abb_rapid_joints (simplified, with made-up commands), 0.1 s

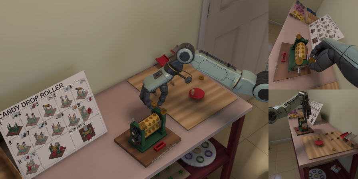R joints -24 19 92 17 -78 -27, 596 316 170, 0 0 -100, 60 80 0, 22, tips 19 35 149, 31 75 150, 9 76 151, -13 48 80. Torso joints 829. Base. Camera -197 1321 1358, 51 -56 -66, -74 -67 0
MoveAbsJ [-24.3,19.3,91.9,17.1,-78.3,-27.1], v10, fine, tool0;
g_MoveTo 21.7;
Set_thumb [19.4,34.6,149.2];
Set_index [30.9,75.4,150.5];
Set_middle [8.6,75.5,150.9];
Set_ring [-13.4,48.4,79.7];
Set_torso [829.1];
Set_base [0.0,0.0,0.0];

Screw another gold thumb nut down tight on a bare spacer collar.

MoveAbsJ [-24.7,18.7,92.6,15.7,-77.8,-24.9], v60, fine, tool0;
g_MoveTo 5.9;
Set_thumb [19.4,36.6,148.2];
Set_index [30.9,73.4,149.5];
Set_middle [8.6,72.5,149.9];
Set_ring [-13.4,48.6,79.2];
